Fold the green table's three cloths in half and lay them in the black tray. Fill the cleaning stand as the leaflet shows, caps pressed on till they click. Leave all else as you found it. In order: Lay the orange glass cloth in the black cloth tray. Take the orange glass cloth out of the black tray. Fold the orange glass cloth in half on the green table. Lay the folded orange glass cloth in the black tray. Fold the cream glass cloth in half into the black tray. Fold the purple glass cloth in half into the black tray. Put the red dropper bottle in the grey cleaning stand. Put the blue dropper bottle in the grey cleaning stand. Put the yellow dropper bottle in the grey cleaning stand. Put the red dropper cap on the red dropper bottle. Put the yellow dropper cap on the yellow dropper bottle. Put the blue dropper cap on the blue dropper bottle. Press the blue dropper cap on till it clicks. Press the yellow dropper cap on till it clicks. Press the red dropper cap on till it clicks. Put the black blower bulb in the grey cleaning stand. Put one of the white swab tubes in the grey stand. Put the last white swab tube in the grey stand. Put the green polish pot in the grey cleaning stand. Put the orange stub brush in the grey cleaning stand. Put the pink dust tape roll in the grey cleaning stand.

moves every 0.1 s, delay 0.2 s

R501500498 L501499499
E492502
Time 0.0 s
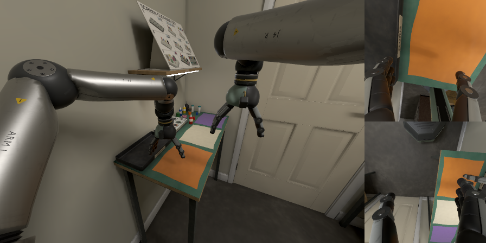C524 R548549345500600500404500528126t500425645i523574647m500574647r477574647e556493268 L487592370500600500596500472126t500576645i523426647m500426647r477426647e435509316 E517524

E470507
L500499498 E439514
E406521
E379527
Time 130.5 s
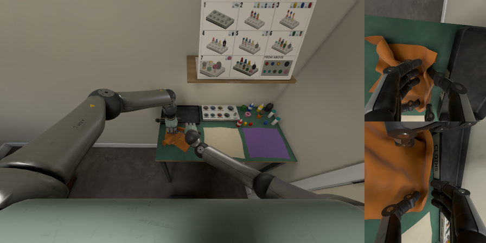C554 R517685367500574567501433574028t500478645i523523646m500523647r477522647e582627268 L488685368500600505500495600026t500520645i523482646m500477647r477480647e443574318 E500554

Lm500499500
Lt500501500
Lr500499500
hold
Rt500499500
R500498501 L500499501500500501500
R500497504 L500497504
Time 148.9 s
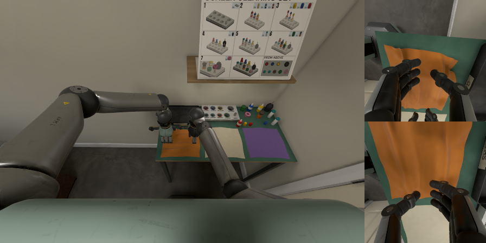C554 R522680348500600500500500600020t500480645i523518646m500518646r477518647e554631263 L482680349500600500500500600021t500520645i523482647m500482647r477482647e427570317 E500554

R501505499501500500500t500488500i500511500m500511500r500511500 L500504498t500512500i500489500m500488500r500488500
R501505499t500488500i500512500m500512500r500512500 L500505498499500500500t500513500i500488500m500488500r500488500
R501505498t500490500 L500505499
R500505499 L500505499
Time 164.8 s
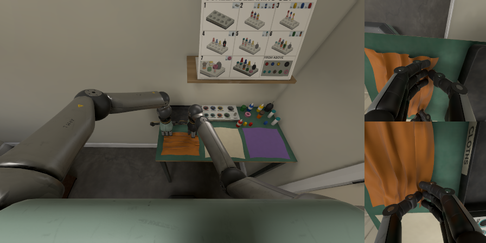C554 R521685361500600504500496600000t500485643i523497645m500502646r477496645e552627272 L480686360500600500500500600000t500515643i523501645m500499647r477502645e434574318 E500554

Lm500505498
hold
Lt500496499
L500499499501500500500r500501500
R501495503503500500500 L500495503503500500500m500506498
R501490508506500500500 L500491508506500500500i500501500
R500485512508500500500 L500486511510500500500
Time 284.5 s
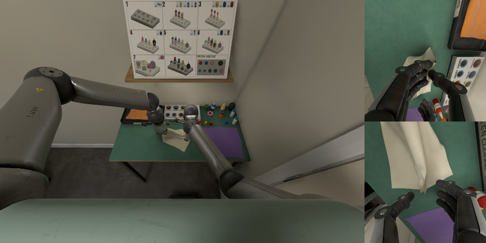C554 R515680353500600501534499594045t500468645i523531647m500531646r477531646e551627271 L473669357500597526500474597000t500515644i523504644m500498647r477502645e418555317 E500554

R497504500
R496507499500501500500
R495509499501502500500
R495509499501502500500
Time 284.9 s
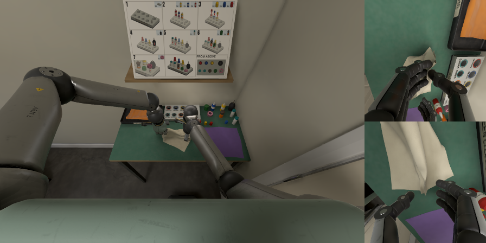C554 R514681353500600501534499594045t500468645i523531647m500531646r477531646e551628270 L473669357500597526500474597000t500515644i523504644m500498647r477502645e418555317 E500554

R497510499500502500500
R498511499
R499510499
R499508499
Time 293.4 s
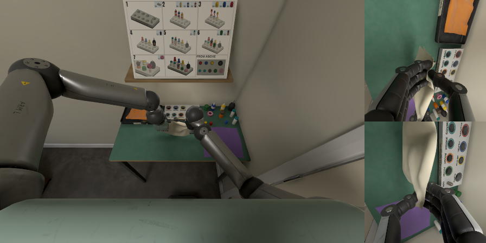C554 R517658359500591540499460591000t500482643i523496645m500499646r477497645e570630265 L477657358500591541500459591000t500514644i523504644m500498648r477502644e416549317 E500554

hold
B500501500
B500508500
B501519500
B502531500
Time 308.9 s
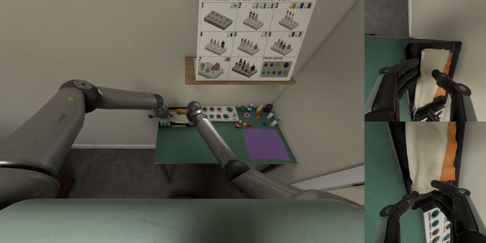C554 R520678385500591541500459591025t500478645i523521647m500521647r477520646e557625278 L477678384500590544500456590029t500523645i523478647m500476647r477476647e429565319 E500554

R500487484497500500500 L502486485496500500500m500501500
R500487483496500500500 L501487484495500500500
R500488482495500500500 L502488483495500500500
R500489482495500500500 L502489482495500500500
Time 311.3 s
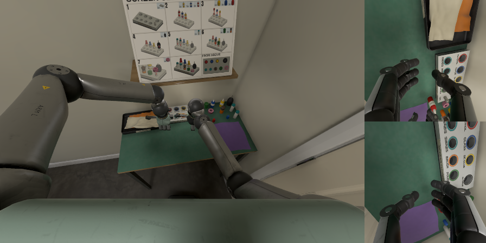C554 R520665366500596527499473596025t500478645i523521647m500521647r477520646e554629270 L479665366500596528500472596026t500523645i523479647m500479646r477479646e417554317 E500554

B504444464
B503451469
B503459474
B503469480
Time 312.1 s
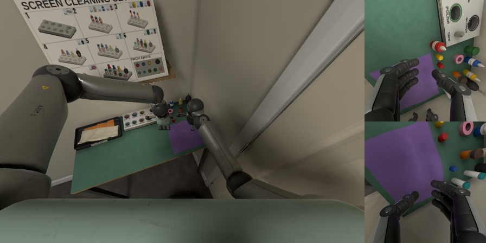C554 R518665366499596527499473596025t500478645i523521647m500521647r477520646e556629270 L477665366499596528500472596026t500523645i523479647m500479646r477479646e420554318 E500554

hold
hold
hold
hold
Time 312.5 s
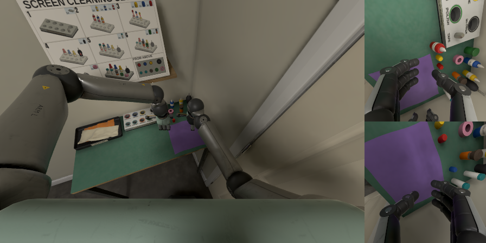C554 R520665366500596527499473596025t500478645i523521647m500521647r477520646e559629270 L479665366500596528500472596026t500523645i523479647m500479646r477479646e423554319 E500554

hold
hold
R502501500498498500500t500499500i500501500m500501500r500501500 L503501496498498500500t500501500i500499499m500499500r500499500
R506504500496496499500t500495500i500505500m500505500r500505500 L507503493496495500500t500505500i500495499m500495500r500495500
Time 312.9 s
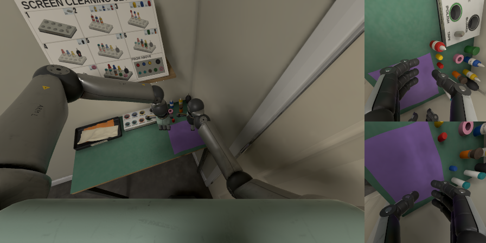C554 R519665366499596527499473596025t500478645i523521647m500521647r477520646e558629270 L478665366500596528500472596026t500523645i523479647m500479646r477479646e422554319 E500554

R509507501495493499500t500492500i500508500m500508500r500508500 L510506491495493500500t500508500i500492500m500492500r500492500
R511509502494492500500t500492500i500508500m500508500r500508500 L512509490494492499500i500492500m500492500
R511511502493491499500t500494500 L513511489493491499500t500505500m500495500r500495500
R510512502493491499500 L512513489493491499500
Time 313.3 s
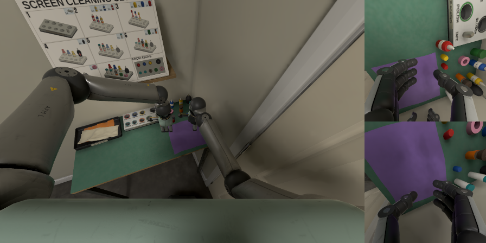C554 R522667367498598521491479597035t500473645i523526647m500526647r477526646e557628271 L482667363498598522492478597036t500528645i523474646m500474647r477473646e426556319 E500554

R509514501493491499500 L512514491493491499500
R509516501493491498500 L512516492493491499500
R510517502494491498500 L511518492493491500500
R509518502494492499500 L511518493494491500500
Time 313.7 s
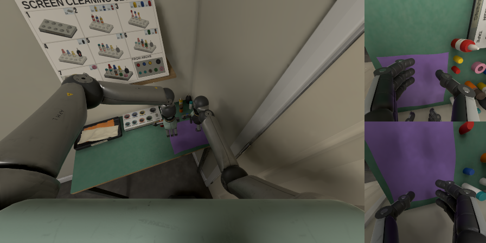C554 R526674368498599510477490597043t500469645i523530647m500530647r477530646e553626274 L487674359498599510478490597043t500531645i523470646m500470647r477470646e433562320 E500554

R507515501495493499500 L509515494495493499500
R505510500497495499500 L506511496497495499500
R503505499 L502505498
L500501498
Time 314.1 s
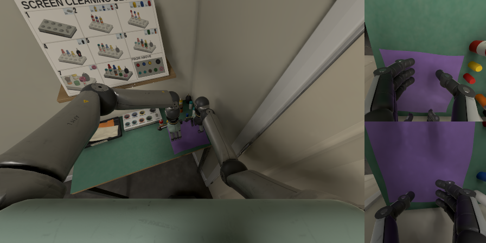C554 R530681369499600501466499594043t500469645i523530647m500530647r477530646e553623279 L491681356498600501466498594043t500531645i523470646m500470647r477470646e440569319 E500554

R500499499500500500500 L500499498500500500500
hold
hold
hold
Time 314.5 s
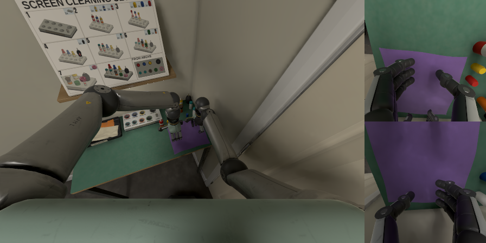C554 R530682369500600501465499594043t500468645i523530647m500530647r477530646e553623280 L492682356498600501465499594043t500531645i523470646m500470647r477470646e442571319 E500554

hold
R500501499 L500501499
R500503499 L500503499
R500505500 L501505499
R501507500 L501507500
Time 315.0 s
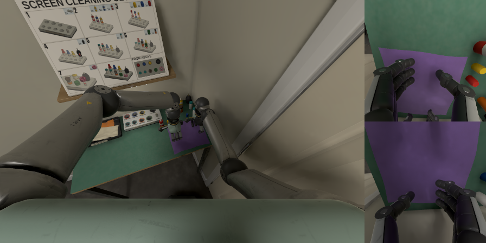C554 R530683369500600501465499594043t500468645i523530647m500530647r477530646e553623280 L492683356498600500465499594043t500531645i523470646m500470647r477470646e442571319 E500554

R501507500 L501508500
R500507499 L500508499
R500507499 L500507498
R500507498 L500507498
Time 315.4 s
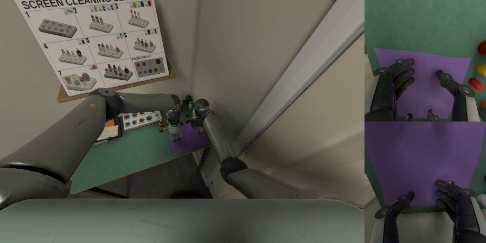C554 R530686369500600501465499594043t500468645i523530647m500530647r477530646e553623280 L492686356498600500465499594043t500531645i523470646m500470647r477470646e444573319 E500554

R500505499 L500505499
R500504499 L500503499
hold
L500501499
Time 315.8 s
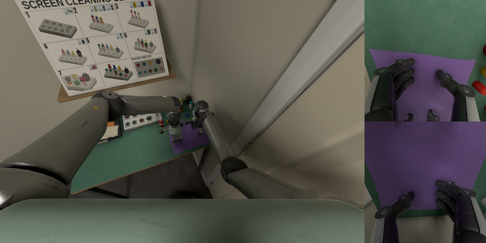C554 R530689369500600501465499594043t500468645i523530647m500529647r477530646e553622281 L492689356498600500465499594043t500531645i523470646m500470647r477470646e445575318 E500554

Rm500501500
Ri500501500
Lr500500501
hold
Rt500502500i500499500m500499500r500499500 Lt500498500i500501500m500501500r500501500
Rt500505500i500495500m500495500r500495500 Lt500495500i500505500m500505500r500504500
Rt500508500i500491500m500491500r500492500 Lt500491500i500508500m500508500r500508500
Rt500512500i500488500m500488500r500489500 Lt500489500i500511500m500511500r500511500
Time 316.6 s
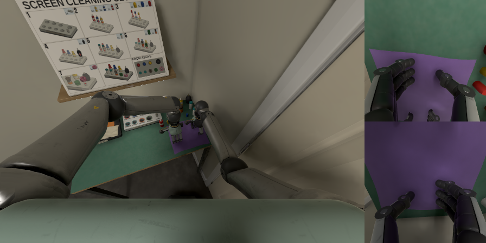C554 R530689370500600501465499594043t500469645i523530646m500529647r477529646e553622281 L492689356499600500465499594042t500531645i523470646m500471646r477470646e445575318 E500554

Rt500512500i500490500m500489500r500490500 Lt500493500i500510500m500512500r500512500
Rt500512497i500495499m500494499r500495499 Lt500495500i500504500m500504500r500499500
Rt500525490i500489496m500489496r500489496 Lt500496500i500504500m500504500r500497500
Rt500531485i500485494m500485494r500485494 Lt500489496i500505498m500505498r500508498
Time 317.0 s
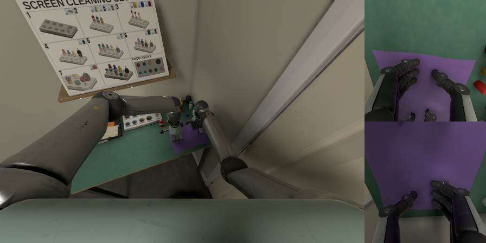C554 R530689370500600500465500594025t500475646i523518647m500518647r477518646e553622282 L492689356499600500466500594022t500521645i523481646m500481647r477476647e445575319 E500554

Rt500523489i500488496m500488496r500488496 Lt500480491i500510496m500510496r500515496
Rt500510497i500493499r500493499 L499501499t500476487i500512495m500513495r500519495
Rt500500502i500499501m500495499r500499501 Lt500483492i500509497m500509497r500514496
Rt500495505i500502503m500496500r500502503 Lt500494499i500504500m500504500r500505500
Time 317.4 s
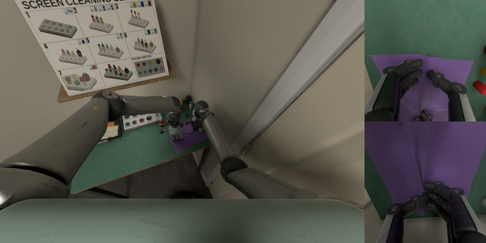C554 R530690369500600500465499594000t500500636i523505642m500511644r477505641e553622281 L492690356499600500465499594002t500508640i523488644m500488644r477482645e445575318 E500554

Rt500493505i500503502m500497500r500504503 Lt500502503i500499502m500503500r500500502
Rt500492505i500503502m500498501 Lt500506505i500497503m500502501r500497503
Rt500493504m500498500 Lt500507505
Rt500494503i500502501m500499500r500502501 Lt500507504r500498501
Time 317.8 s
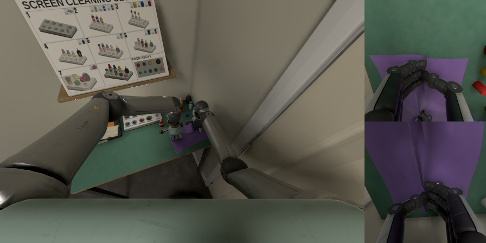C554 R530689369500600501465499594000t500496639i523507644m500510645r477507644e553622281 L492690356498600500465499594000t500501638i523493643m500490645r477490644e445576318 E500554

Rt500495503 Lt500505503i500498501m500501500r500498501
Lt500504502
Rt500496502i500501501m500501501r500501501 Lt500504502i500498501m500499501r500498501
hold
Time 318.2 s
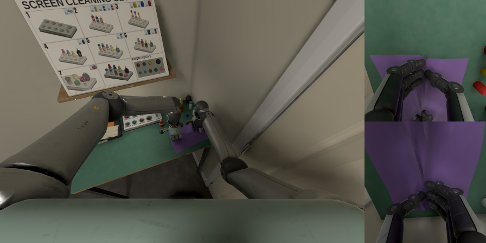C554 R530690369500600501465499594001t500491643i523509645m500509646r477509645e553622281 L492690356498600500465499594000t500508642i523491645m500490645r477488645e445576318 E500554

Ri500501501
Lt500502501r500498501
hold
Rt500498501
Rr500501500 Lt500502501i500498501m500498501r500497501
Rt500494501i500505501m500505501r500505501 L500498499t500507501i500494501m500494501r500494501
R500500499t500490501i500510501m500510501r500510501 L500496499t500513501i500488501m500488501r500490501
Rt500488501i500513500m500512500r500512500 L500495499t500514500i500487500m500486500r500489500
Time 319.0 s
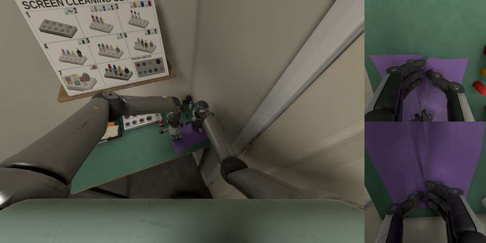C554 R530689369500600501465499594003t500489644i523509646m500510646r477509646e553622281 L492690356498600500465499594003t500511644i523490646m500490646r477488646e445575318 E500554

R500500499t500489501i500512500m500512500r500511500 L500495498t500511500i500490500m500490500r500492500
Rt500490501i500510500m500510500r500509500 L500496496
Rt500491501i500505501m500505501r500504501 L501497495
Ri500501501m500501501r500501501 L501498496
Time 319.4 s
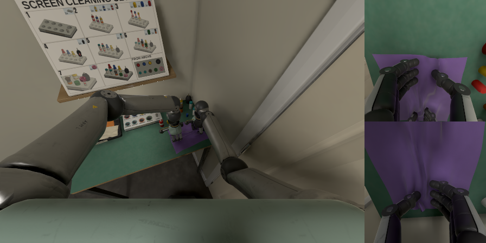C554 R530689369500600501465499594021t500481644i523519646m500519646r477519646e553622281 L492688356499600500465499594028t500523645i523477646m500477647r477477646e444575318 E500554

Ri500501500m500501500r500501500 L501498497
Rt500503500i500499500m500499500r500499500
Rt500510498i500497499m500497499r500497499
Rt500514497i500495499m500495499r500495499 L500500499
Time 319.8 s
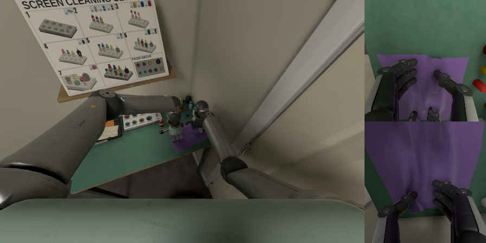C554 R530689369500600501465499594032t500474645i523523647m500523647r477523647e553622281 L493687355498600501465499594033t500526645i523475647m500475647r477475646e444574318 E500554

R500500499t500513496i500495498m500494498r500495498
Rt500507498i500496499m500496499r500496499
Rt500492502i500502501m500502501r500503501
hold
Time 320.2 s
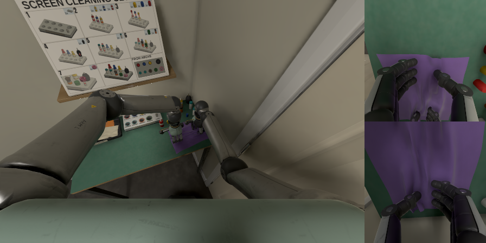C554 R530690369500600501465499594017t500485643i523520646m500520646r477519646e553622281 L493688355498600500465499594033t500527645i523475647m500475647r477475646e444574318 E500554

hold
Ri500503501m500503501r500503501
Rt500497501m500503501
Ri500503501m500503501r500502501
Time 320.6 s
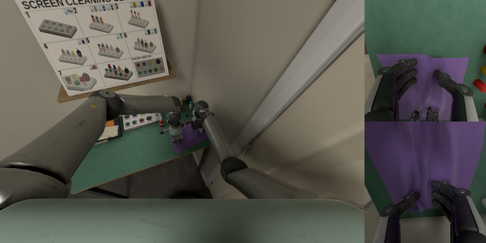C554 R530689369500600501465499594023t500479644i523520646m500520646r477520646e553622281 L493687355498600501465499594033t500527645i523475647m500475647r477475646e444574318 E500554

R500497500t500497501m500503501r500503501
R500494500
R499494501t500499500i500501500m500501500r500501500
R499495501i500499500m500499500r500499500
hold
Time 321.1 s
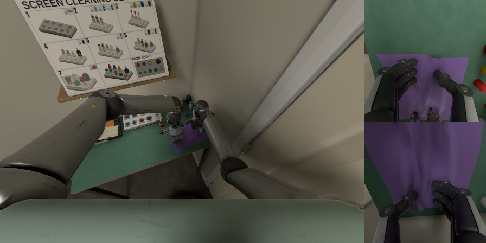C554 R530688369500600501465499594029t500476645i523523647m500523647r477523647e553622281 L493688355498600500465499594033t500527645i523475647m500475647r477475646e444574318 E500554

hold
R500499499
hold
Rt500499500i500501500m500501500r500501500 Lt500502500i500498500m500498500r500498500
R499499500t500495500i500505500m500505500r500505500 Lt500505500i500495500m500494500r500494500
Rt500492500i500508500m500508500r500508500 L499499499t500509500i500491500m500491500r500491500
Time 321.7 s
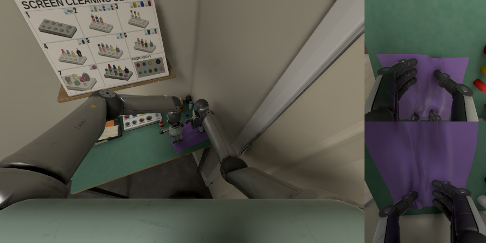C554 R530687370500600501465499594029t500476645i523522647m500522647r477522647e553622281 L493688354498600500465499594033t500527645i523475647m500475647r477475646e444574318 E500554

R499499501t500489500i500511500m500511500r500511500 Lt500511500i500490500m500490500r500490500
Rt500491500i500509500 L500499500i500492500
R500500500 L500500500t500505500
R500501500 L500501499m500498500
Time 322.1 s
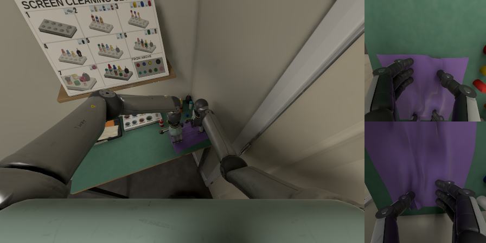C554 R530687371500600501465499594045t500468645i523531647m500531647r477531647e553621282 L493688355498600500465499594051t500535645i523466647m500466647r477466646e444574318 E500554

R500501500 L500501499
R500501499r500501500 L500501499
hold
hold
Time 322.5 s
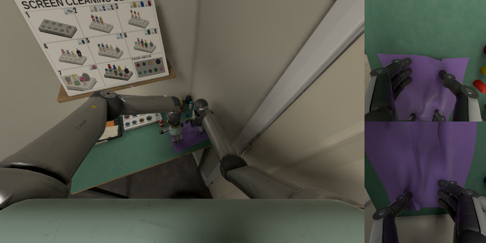C554 R529688371500600501465499594052t500464645i523534647m500534647r477534647e553621283 L493688355498600500465499594056t500538645i523463647m500464647r477464646e444575318 E500554

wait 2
R500500499 L499500499
R500501499 L499502499
R500502499 L499503499
R500502499 L500502499
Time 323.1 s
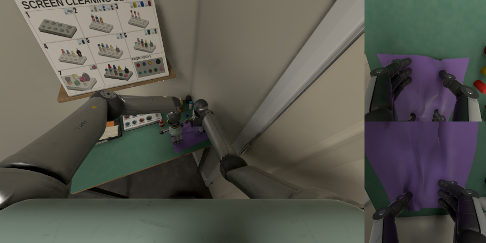C554 R529689371500600500465499594052t500464645i523535647m500534647r477534647e553621283 L493689355498600500465499594057t500538645i523463647m500464647r477464646e444575318 E500554

Rm500501500
Lm500499500
Rm500501499r500501499
L500501499
Rt500502500i500498500m500498500r500498500 Lt500498500i500502500m500502500r500501500
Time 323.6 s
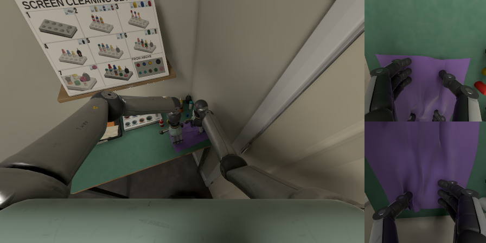C554 R529689371500600501465499594053t500464645i523534647m500534647r477534647e553621283 L493689355499600500465499594057t500538645i523463647m500463647r477463646e445575318 E500554

Rt500505500i500495500m500495500r500495500 L500501499t500495500i500505500m500505500r500505500
hold
Rt500505500i500495500m500495500r500495500 Lt500495500i500505500m500505500
Rt500505500i500495500m500495500r500495500 Lt500495500i500505500m500505500r500505500
Rt500505500i500495500m500495500r500495500 Lt500495500i500505500m500505500
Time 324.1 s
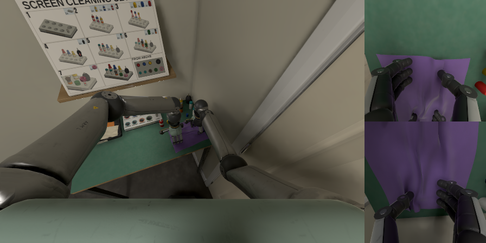C554 R529689371499600501465499594046t500467645i523533647m500531646r477531646e553621283 L493689355499600500465500594051t500535645i523465647m500466647r477465646e445576318 E500554

Rt500505500i500494500m500495500r500495500 Lt500495500i500505500m500505500r500505500
Rt500505500m500495500r500495500 Lt500495500i500505500m500505500r500505500
Rt500505500i500494500m500495500r500495500 Lt500495500i500505500m500505500r500505500
Rt500505500i500494499m500495500r500495500 Lt500495500i500506500m500505500r500505500
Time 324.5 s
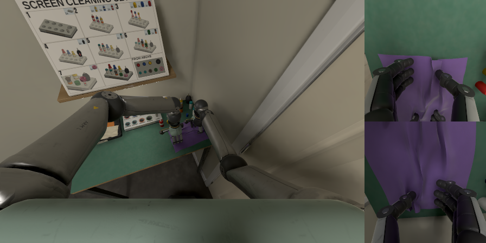C554 R529689371499600501465499594035t500472645i523531647m500525646r477525646e553621283 L493689355499600500465500594043t500530645i523468647m500469647r477468646e445576318 E500554

Rt500505500i500494499m500495500r500495500 Lt500495500m500505500r500505500
Rt500505500i500494499m500495500r500495500 Lt500495500i500506500m500506500r500505500
Rt500505500i500495500m500495500r500495500 Lt500495500i500502500m500506500r500505500
R500501500t500505500i500496500m500495500r500495500 Lt500495500m500506500r500505500
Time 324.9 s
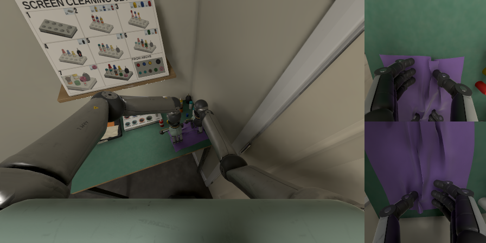C554 R529689371499600501465499594025t500476645i523525646m500519646r477519646e553621283 L493689355499600500465500594033t500524645i523469647m500473647r477473646e445576318 E500554

Rt500501499i500496500m500495500r500495500 Lt500495500m500506500r500505500
Rt500501499i500495500m500495500r500495500 Lt500495500i500502499m500506500r500505500
Rm500495500r500495500 Lt500495500m500506500r500505500
Rt500501500i500496500m500495500r500495500 Lt500495500i500501500m500506500r500505500
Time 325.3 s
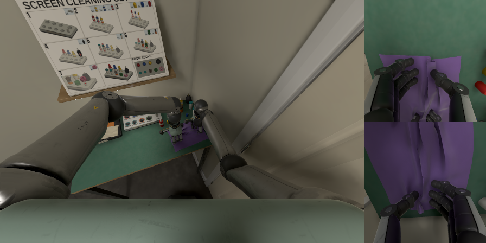C554 R530689371500600500465500594019t500477645i523520646m500514646r477514646e553621284 L493689355498600500465500594022t500519645i523469647m500480647r477479647e445576318 E500554

Rt500501500i500495500m500495500r500495500 Lt500495500m500501500r500505500
Rm500495500r500495500 Lt500495500r500505500
Rt500501500i500495500m500495500r500495500 Lt500495500m500501499r500505500
Ri500495500m500494500r500495500 Lt500495500r500505500
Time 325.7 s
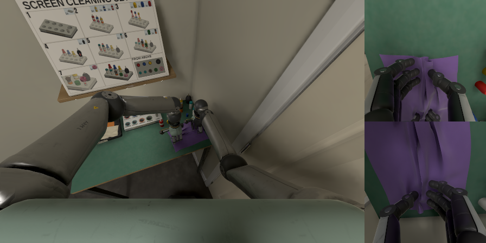C554 R529689371500600500465500594014t500477645i523515646m500509647r477508647e553621284 L493689355499600500465500594016t500514645i523470647m500480647r477484647e445576318 E500554

Ri500495500m500494500r500495500 Lt500495500r500505500
Ri500495500m500494499r500495500 Lt500495500m500501500r500506500
Ri500495500m500498499 Lt500495500r500501500
Ri500495500 Lt500495500
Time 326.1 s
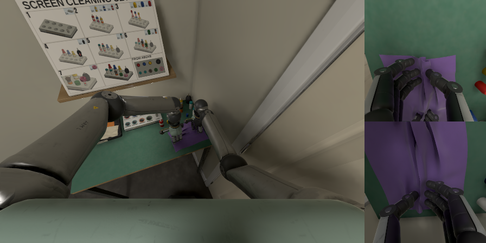C554 R529689372499600501465499594010t500477645i523510647m500505648r477503647e553621284 L493689355499600500465500594010t500509645i523469647m500481647r477487647e445575318 E500554

Ri500495500 Lt500498500i500501500m500501500r500503499
Ri500495500 Lt500497498i500504499m500503499r500505499
Rt500501500i500499500 Lt500494496i500506499m500505499r500507498
Rt500504499i500499499m500498499r500497499 Lt500493496r500508498
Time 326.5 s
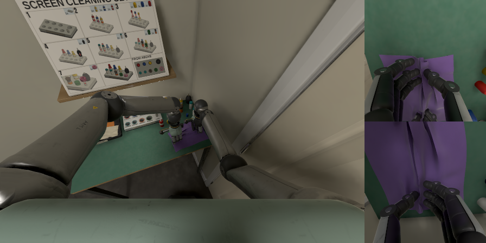C554 R529689372500600501465499594008t500478645i523504647m500503647r477501647e553621283 L493689355499600500465499594006t500505645i523469647m500481647r477487647e444575318 E500554

Rt500508498i500498498m500496498r500495498
Lm500503499
Rt500506498i500498499m500497499 Lt500497499
Rt500504499i500498500m500497500
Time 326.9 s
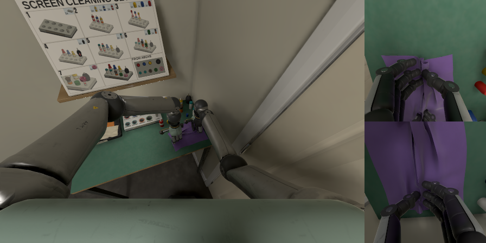C554 R529689371500600501465499594002t500482644i523502646m500501646r477499646e553621283 L493689355499600500465499594000t500501643i523473646m500483646r477493646e445576318 E500554

Li500502500
Rm500497499
Rt500504499m500497499 Lm500504499
Ri500499500
hold
hold
Rm500496499
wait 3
Ri500499500
hold
Rt500505498
hold
hold
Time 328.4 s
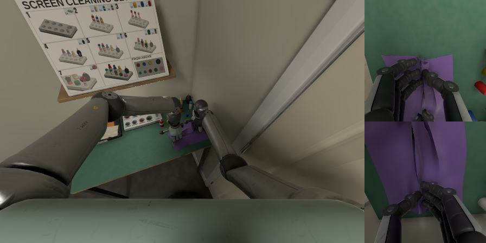C554 R529689371500600501465499594000t500484644i523499645m500500646r477496645e553621283 L493689355499600500465499594000t500501643i523474646m500483646r477493646e445576318 E500554

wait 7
R500499499t500506498i500499499 L499500499t500496498i500503499r500502499
R500498499m500496498r500499499 L499498499
R500497499 L499496500
R500496499 L500494499
R500495499m500495498 L500494499r500502500
R500495499 L500494499
R500496499 L500493499m500505499
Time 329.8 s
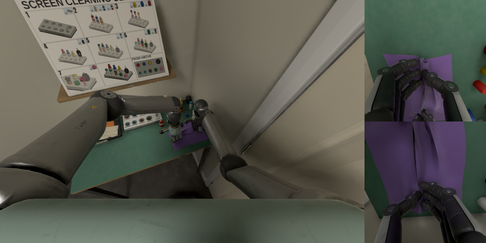C554 R529689371500600501465499594000t500484644i523498645m500501646r477495644e553621283 L493688355498600500465499594000t500500643i523477645m500483646r477494645e444575318 E500554

R500496499 L500494499t500496498
R500496499 L500495499
R500497499 Lr500502499
L500498499
